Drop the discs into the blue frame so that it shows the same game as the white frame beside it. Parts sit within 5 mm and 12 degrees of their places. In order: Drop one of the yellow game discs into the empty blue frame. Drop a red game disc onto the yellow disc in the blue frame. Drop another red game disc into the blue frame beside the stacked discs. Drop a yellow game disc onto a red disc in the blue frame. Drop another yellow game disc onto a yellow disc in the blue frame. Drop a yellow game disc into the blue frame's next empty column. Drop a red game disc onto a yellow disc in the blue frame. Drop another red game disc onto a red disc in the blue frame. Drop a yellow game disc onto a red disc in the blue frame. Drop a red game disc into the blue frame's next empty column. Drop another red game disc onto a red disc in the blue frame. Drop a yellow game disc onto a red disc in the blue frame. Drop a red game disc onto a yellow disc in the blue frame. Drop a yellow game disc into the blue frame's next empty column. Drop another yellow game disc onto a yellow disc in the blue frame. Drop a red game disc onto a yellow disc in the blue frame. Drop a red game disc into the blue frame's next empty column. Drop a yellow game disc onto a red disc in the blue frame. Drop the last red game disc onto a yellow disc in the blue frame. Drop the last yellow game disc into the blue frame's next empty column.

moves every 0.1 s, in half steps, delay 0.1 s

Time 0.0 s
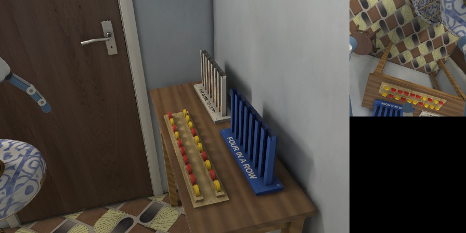C533 R404577377499600501495499600142t500418647i571541647m429541647e329518407

hold
B502500501
B508499502
B515498505
B523498507
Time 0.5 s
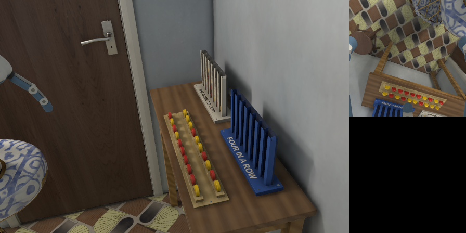C533 R405577378499600501494499600142t500418647i571541647m429541647e330518407

B530497510
B537496512
B541496513
B546496514
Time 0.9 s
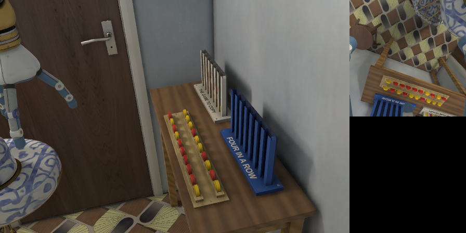C533 R420577379499600501491499600142t500418647i571541647m429541647e342518407

B549495515
B551495517
B551495517
B550495516
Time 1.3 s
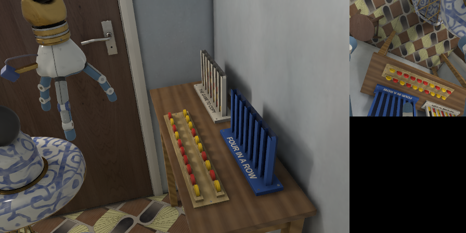C533 R442577383499600501487499599142t500418647i571541647m429541647e362518407

B548495515
B545496514
B541496513
B535497511
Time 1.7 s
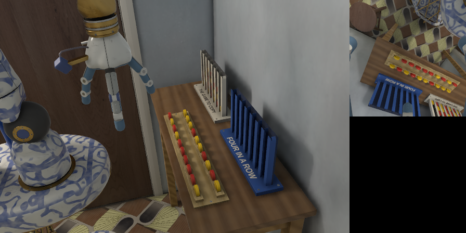C533 R463577388499600500483499598142t500418647i571541647m429541647e383518408

B528497509
B521498507
B513498504
hold
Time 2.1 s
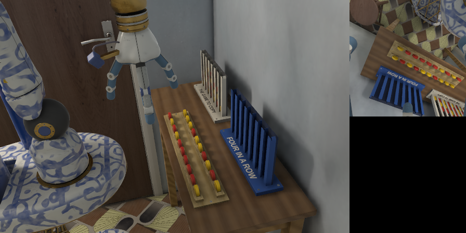C533 R475577391499600500480499598142t500418647i571541647m429541647e395518409

hold
hold
hold
hold
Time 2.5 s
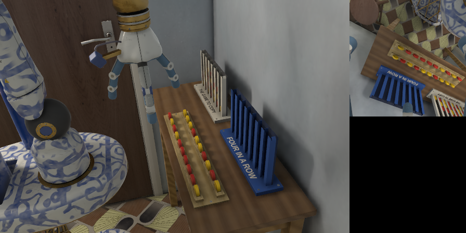C533 R475577391499600500480499598142t500418647i571541647m429541647e396518409

R501502517500504500500t500505500i495497500m505497500
R500506538500508500500t500511500i491495500m509495500
R501510558500510500500t500512500i490494500m510494500
R500512568500510500500t500510499i491495499m509495499
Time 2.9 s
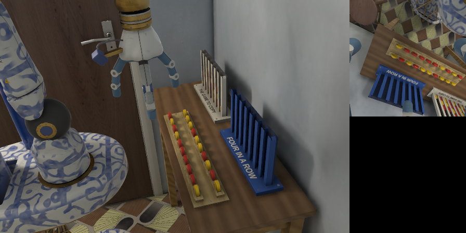C533 R475578396499600500484500599132t500426647i564537647m436537647e396518409

R501516574500508500500t500507500i491495500m509495500
R502518575501508499500t500505500i490495500m510495500
R502520575503510500500t500505500i490494500m510494500
R502520572503510500500t500506500i490494500m510494500
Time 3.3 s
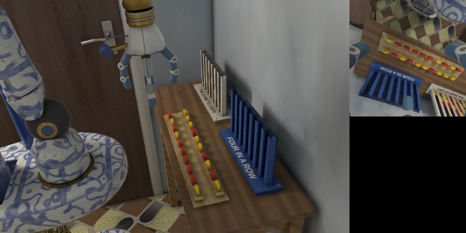C533 R476581411499600500490500600109t500435647i553531647m447531647e395518410

R502522572503510500500t500507500i490494500m510494500
R502526572500510500500t500508500i490494500m510494500
R502528572500508500500t500508500i490494500m510494500
R502528572501508499500t500509500i490494500m510494500
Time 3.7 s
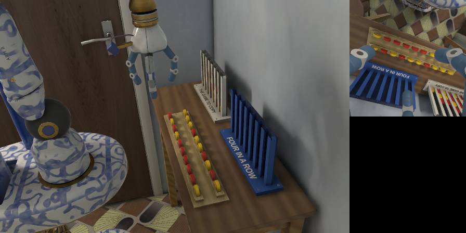C533 R476587426499600499498501600085t500444647i541524647m459524647e397518411

R501528571503510500500t500509500i490494500m510494500
R501532571503510500500t500509500i489494500m511494500
R502534566501508499500t500511500i489494500m511494500
R502536566501508499500t500512500i489494500m511494500
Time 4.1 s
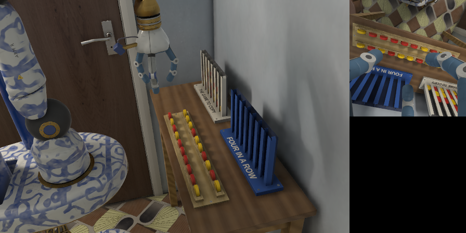C533 R477593441499600500505500600060t500454647i530517647m470517647e401517413

R502536566501510501500t500512500i495497500m505497500
R500538565501510501500t500512500i496497500m504497500
R500542565501510499500t500512500
R500544562501508499500t500506498i489494496m511494496
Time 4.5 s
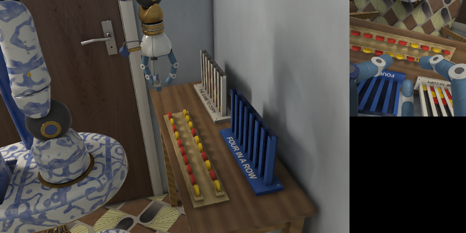C533 R477601455499600499512501599039t500469647i522513647m478513647e408517417

R500546559503508500500t500502500i499500500m501500500
R501548558503510500500t500503499i496498499m504498499
R501552555501510499500t500502501i504502502m496502502
R503554554500510500500
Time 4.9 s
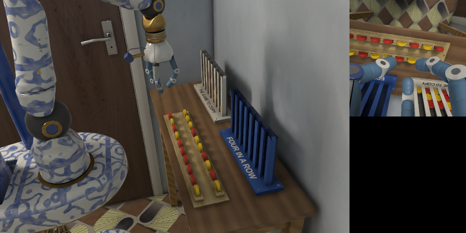C533 R477611468500600500518500598028t500475646i518510646m482510646e416518422

R501556552500510500500i503502501m497502501
R501558547503510500500
R499562543503508500500
R500564538501508499500
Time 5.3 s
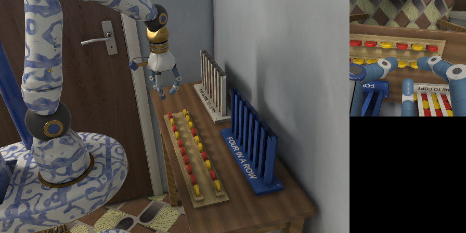C533 R478624478499600500525500597032t500476647i521512647m479512647e425520429

R502568534501508499500
R500568527501508499500
R500570521500506500500
R501566514
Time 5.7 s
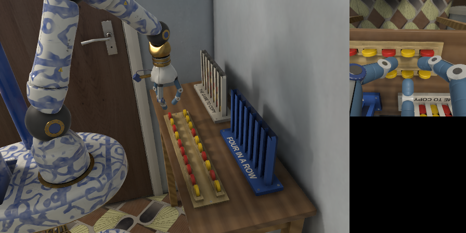C533 R478638485500600500531500595032t500476647i521512647m479512647e433525437

R500556508
R500538503
R500518500
hold
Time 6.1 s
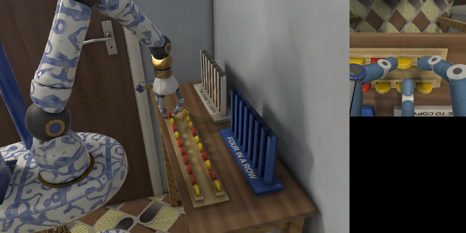C533 R478649486500600499532501595032t500476647i521512647m479512647e439529443

hold
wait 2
R504508493
R507514490
R507518493
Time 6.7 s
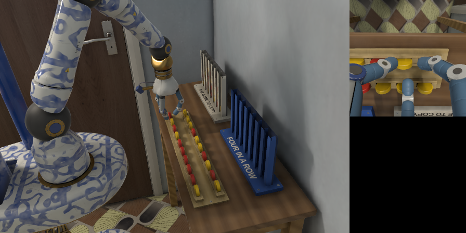C533 R478649486500600500531500595032t500476647i521512647m479512647e440529443

R503518497
R500516500
R500512500
hold
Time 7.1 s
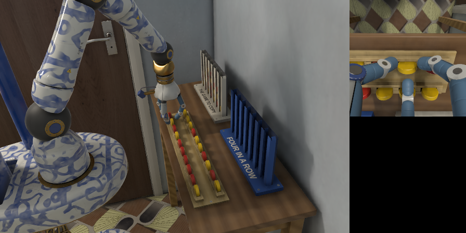C533 R479653485500600500531501595032t500476647i521512647m479512647e442531444

hold
hold
R500506500t500506500i495497500m505497500
R500514500t500511500
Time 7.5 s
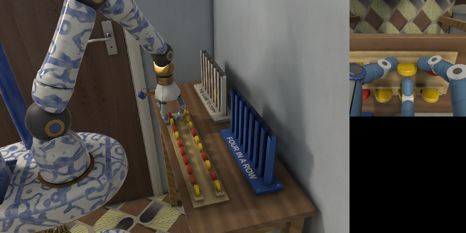C533 R479654485500600500531500595032t500476647i521512647m479512647e442531444

R500516500t500508500i495497500m505497500
R500512500t500506500i495497500m505497500
R500506500503500500500t500501499i497498499m503498499
Rt500504498i494497497m506497497
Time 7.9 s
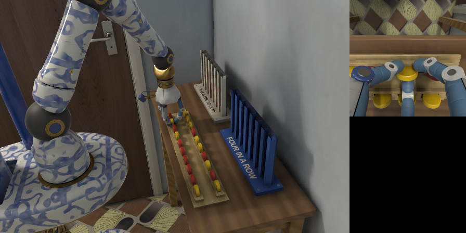C533 R479657485500600500531500595017t500485647i515509647m485509647e444532446

Rt500506497i493496496m508495496
Rt500506498i493496497m508495496
R500496500t500504499i496498498m506496497
R501482499i497500499
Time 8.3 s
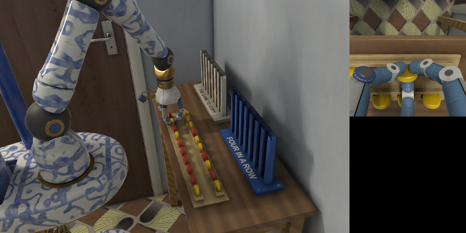C533 R479657485500600501531499595009t500489645i510505644m487508646e444532445

R501462499i498502500
R508436497
R518414492
R529400486
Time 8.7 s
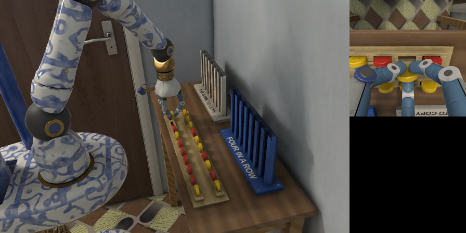C533 R480647484500600501531499595009t500489645i510505645m487508646e440529442

R539398478497500500500t500503499i496501499m507494496
R551400473t500504498i495501498m508494495
R558408469m509493495
R566412466
